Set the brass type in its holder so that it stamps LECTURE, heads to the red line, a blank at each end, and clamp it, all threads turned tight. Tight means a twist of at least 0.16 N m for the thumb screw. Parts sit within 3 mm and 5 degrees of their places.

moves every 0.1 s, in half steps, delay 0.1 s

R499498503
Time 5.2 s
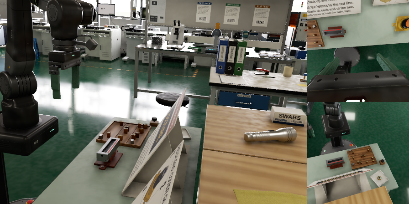C519 R438565460500600500480500402110e381478527

R503500512497502499500
R506504529495504499500
R514510562489506497500
R524516593482510494500
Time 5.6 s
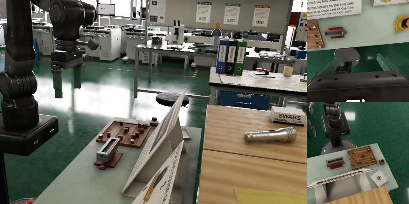C519 R439566464500600497478497402110e380477529

R528518616482514490500
R527518626482514485460
R526520629484510482460
R525520630489508478460
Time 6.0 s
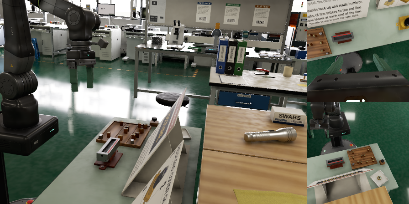C519 R445570488507598483469486406078e369475540

R522520629494506475460
R521522632499504471460
R517522632503502470470
R513520630509500472500
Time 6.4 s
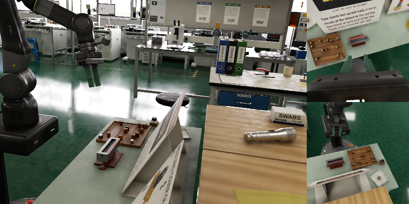C519 R450574516525594477462488408030e357475543

R510516606512500477500
R508512575511498484500
R504506542508498490500
hold
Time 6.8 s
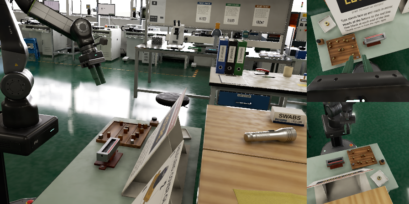C519 R451577536538591483462499408025e352475540

R501500502
hold
hold
hold
R500502500
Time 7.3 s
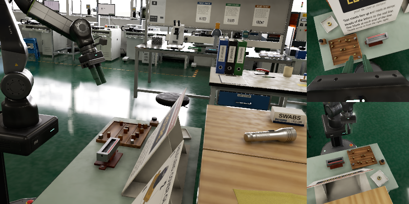C519 R452578537539591484462500408025e351475540

R500506500e503506501
R500516500e500516500
R500528500e500530500
R500538500e500538500
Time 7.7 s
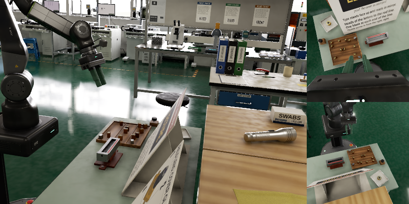C519 R452580537539591484462500408025e352477540

R500546500e503542501
R500554500e508542502
R500550500e505542501
R499542498e500542500
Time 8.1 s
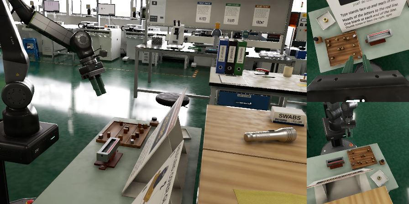C519 R452591537539591484462500408025e353485540

R499540498e500542500
R500538500e500542500
R500540500e500542500
R500538500e500542500
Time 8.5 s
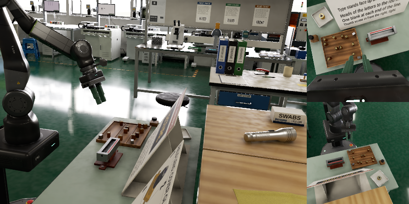C519 R452599537539591484462500408025e353494540

R500542500e500540500
R500540500e500542500
R500540500e500542500
R500540500e500542500
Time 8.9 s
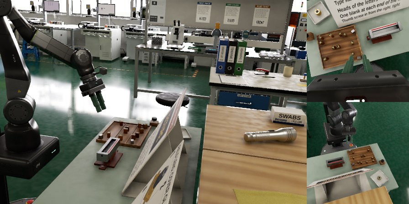C519 R452608537539591484462500408025e353503540

R500542500e500542500
R500540500e500542500
R499540498e500542500
R500540500e500542500
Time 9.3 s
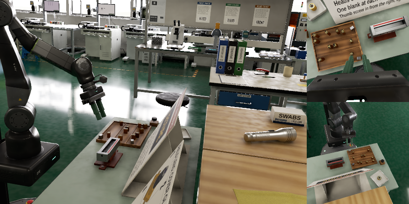C519 R452617537539591484462500408025e353512540

R500540500e500542500
R500540500e500542500
R500536500e497542499
R500528500e492542498
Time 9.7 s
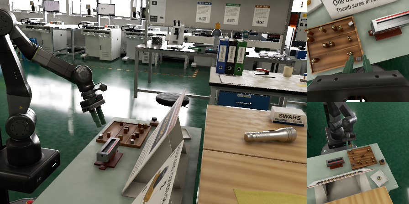C519 R452626537539591484462500408025e353521540

R500516500e495528499
Re500510500
hold
hold
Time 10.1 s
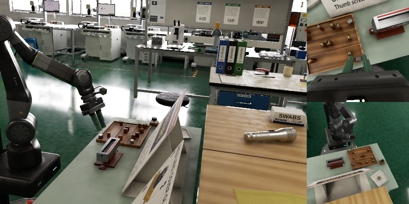C519 R452628537539591484462500408025e351526540

hold
R501512497
R501522497500502500500
R501532497
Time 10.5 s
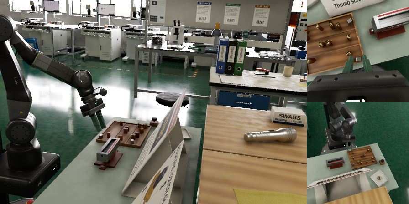C519 R452630537539591484462500408025e352526540

R501536497
R501530497
R500518500
R500508500
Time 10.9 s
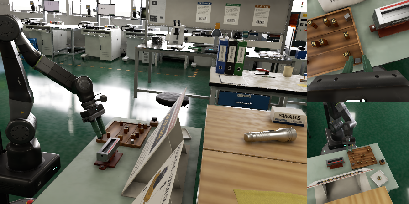C519 R452637537539591484461500408025e358526542

hold
R500500500
R498500501498500501487
hold
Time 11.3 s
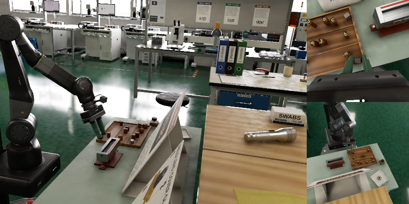C519 R452637537539591484461500408025e359526542

R500500500
hold
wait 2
R500486500502500499496
R502468499
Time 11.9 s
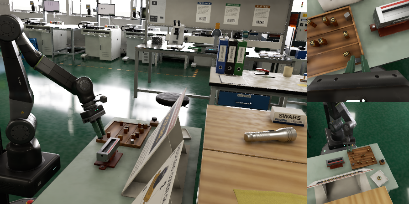C519 R452637537539591483461499408016e359526542

R501440495500506500500
R504420488498516501500
R518426468501540502500
R531448446501566502500
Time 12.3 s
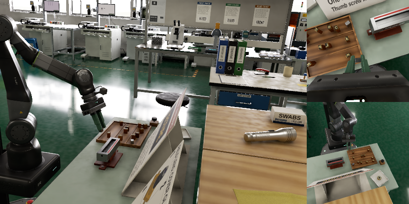C519 R452626536538591481456500410016e351526540

R535474434498580501500
R534492433497586499500
R534500433497586499500
R532502434498586501500
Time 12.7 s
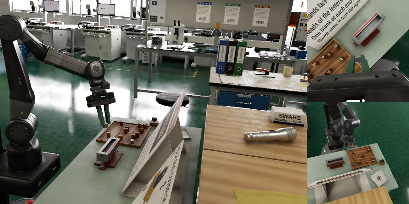C519 R459618523523591465416500446016e363526543

R530500438498582501500
R527500444497576499500
R522500459499558498500
R512500474500536500500
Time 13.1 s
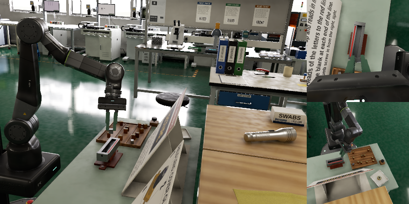C519 R466618510498591458400500503016e383528544

R504498488500518500500
hold
hold
hold
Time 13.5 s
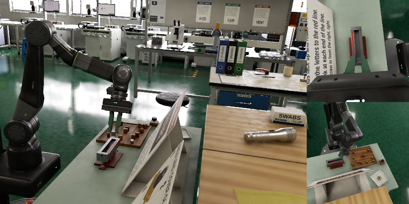C519 R467618506491591459402500521016e389529543

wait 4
R498506504
R498514508
R500520507
R499518503
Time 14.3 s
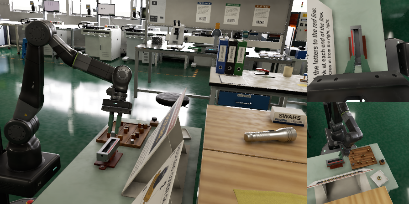C519 R467620507491591459402500520016e390529544

R500516500
R497514499
R497512499
R498510501
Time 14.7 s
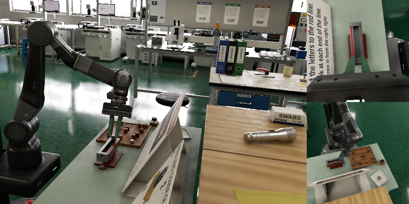C519 R467624508491591459402500521016e391530544

R499508505
R500504507500500500510
hold
hold
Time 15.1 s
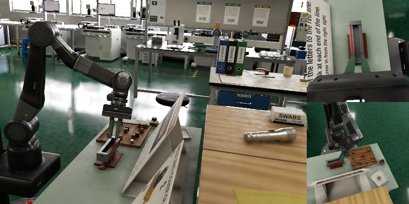C519 R468625508491590458402500521016e392530544

hold
hold
hold
hold
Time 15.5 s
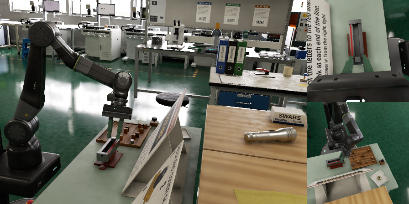C519 R468626509491591459402500520026e392530544

hold
R497488499
R499478503500498500500
R501468518500484500500
R501464537500466500500
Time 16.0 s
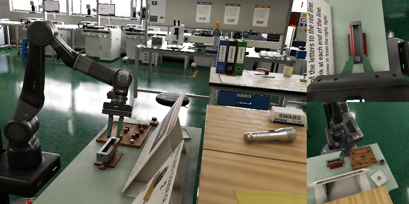C519 R468623509492591459402500519026e391530544

R501474560499446498500
R506490580499428498500
R506498592498420501500
R505500593500418500500
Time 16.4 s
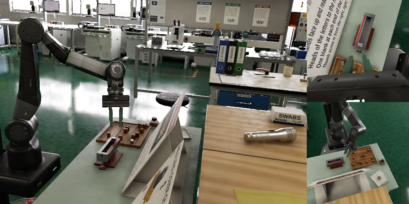C519 R469618523511590458403500475026e381527546

R506500595500418500500
R506500595500418500500
R505500597502418499500
R505500597502418499500
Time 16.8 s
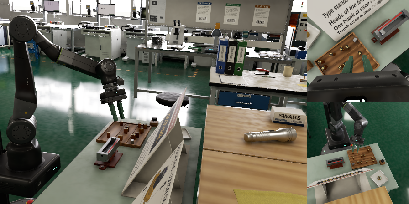C519 R470618544532590471435499424026e371526546

R503500598502418499500
R502500599502418499500
R499504599502418499500
R500512596500422500500
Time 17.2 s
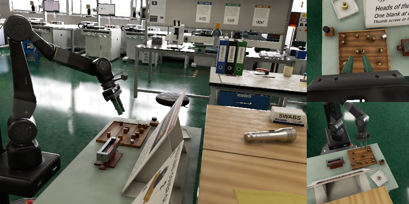C519 R471619565544590495489499401026e366526545

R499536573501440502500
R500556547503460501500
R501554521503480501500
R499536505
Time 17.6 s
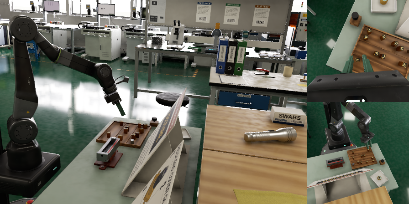C519 R471627578542590512528500404026e370526547

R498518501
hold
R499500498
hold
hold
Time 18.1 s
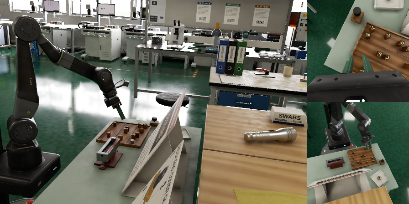C519 R471631579542590513529500404026e373526549

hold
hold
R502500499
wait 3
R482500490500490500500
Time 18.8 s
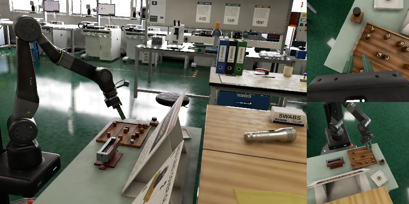C519 R471631579542590513529500404026e373526549

R468498482500480500500
R462496479500476500500
R464498482500478500500
R477500488500486500500
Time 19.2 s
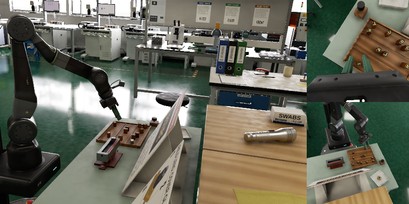C519 R465630575540590518542500409026e368526546

hold
R499500498
hold
R499502498
R500512500499500503500
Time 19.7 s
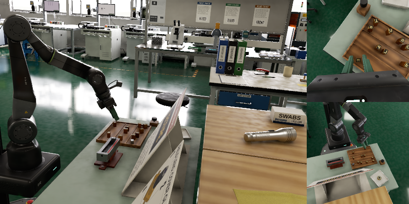C519 R463631574539590520545500411026e366526544

R499524498
R499526498
R499524498
R500514500
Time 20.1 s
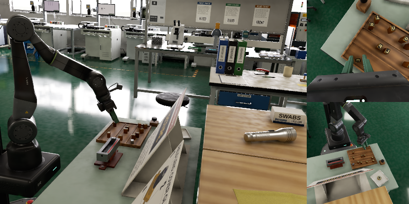C519 R463635574538591520545500411026e368526546

hold
hold
R499498498498498501486
hold
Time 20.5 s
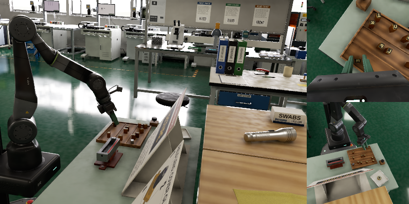C519 R463636574538591520545500411026e370526546

R500500500500500500500
hold
hold
hold
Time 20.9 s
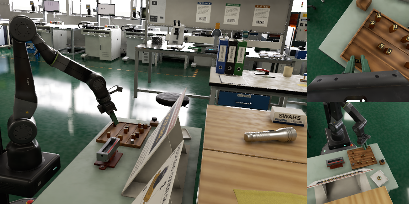C519 R463636574537591519546500411016e370526547

hold
R499500498500500500496
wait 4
R500486500
R500468500
R502440496500504500500
R502422487500512500500
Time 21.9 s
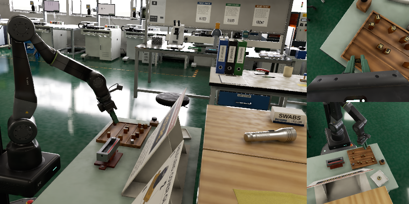C519 R463633574537591519546500411016e368526546

R506426459500536500500
R509444429500562500500
R512470411499576498500
R510490405499582498500
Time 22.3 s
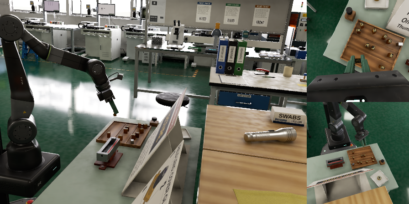C519 R464619566541591509522500402016e359526541

R509500403497584499500
R507502403498586501500
R507500403500586500500
R505500404497584499500
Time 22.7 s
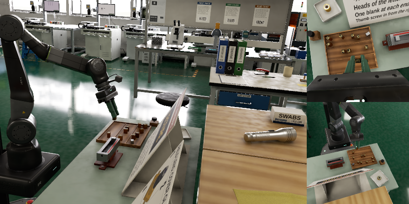C519 R466617546539591484462500407016e361526542

R503502405497584499500
R503502407497586499500
R501500408498586501500
R502500410498584501500
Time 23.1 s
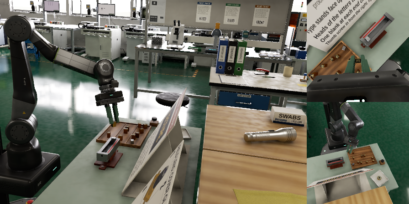C519 R467617526522591464415500447016e370526544

R501502413498582501500
R499502421498576501500
R499502440499556498500
R498500462499536498500
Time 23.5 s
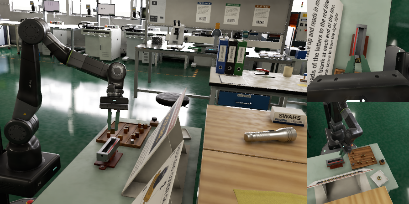C519 R467617508498590457400499504016e385528544

R497500483498518501500
R500500496
R500500500500500500500
hold
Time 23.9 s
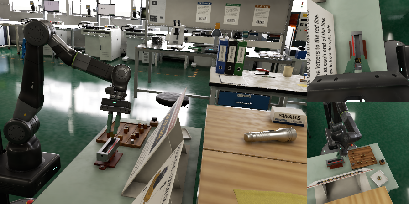C519 R467618503490590458402499521016e389529543

R497502499
R497512502
R498520504501500497500
R499522503
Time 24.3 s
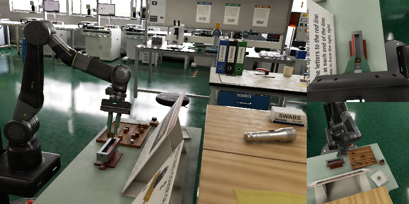C519 R467619503491590458402500520016e389529543

R498520501502500499500
R497518499
R499514498
R500510500
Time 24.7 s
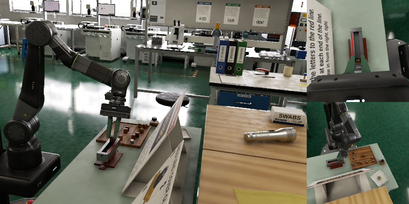C519 R467623503492591459402500520016e391530543

R499510503
R499506505
R500502507500500500510
hold
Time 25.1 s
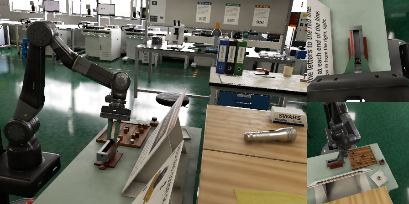C519 R467625504492591459402500520016e392530543

hold
hold
hold
hold
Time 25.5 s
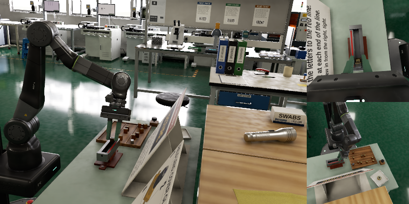C519 R467625504491591459402500520026e392530543

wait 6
R498490501
R499480503500498500500
R505468516499486498500
R511462533499470498500
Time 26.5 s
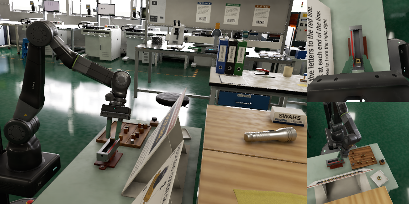C519 R467624504492591459402500520026e391530543

R520472560499448498500
R530490580498430501500
R534498592497422499500
R536498595499420498500
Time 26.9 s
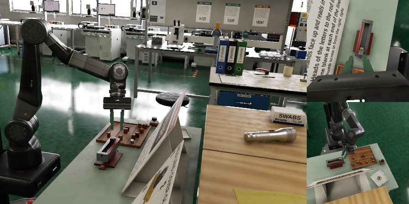C519 R471618516507590457401500484026e384528545

R535498596499420498500
R535500596499420498500
R533500597499420498500
R532498600499420498500
